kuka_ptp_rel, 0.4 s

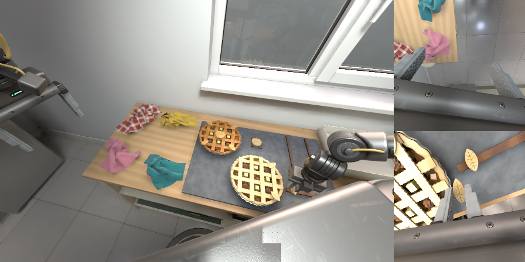R joints 65 89 -107 131 -56 -27 -14, 222 -478 94, 0 0 -100, -67 -75 0, 19. L joints 142 32 -118 119 -72 38 -143, 437 239 469, 1 0 -100, -70 71 0, 110. Torso joints 820. Base. Head -16 50. Camera 124 -22 731, 62 -18 -77, -28 -96 0

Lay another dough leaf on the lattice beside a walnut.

R: PTP_REL {A1 7.29, A2 -23.02, A3 -6.30, A4 7.11, A5 -11.18, A6 -6.67, A7 49.13}
R: GRIP(17.4)
L: PTP_REL {A1 -0.06, A2 0.09, A3 -0.01, A4 0.15, A5 0.06, A6 -0.13, A7 0.09}
SET_torso({t1 0.9})
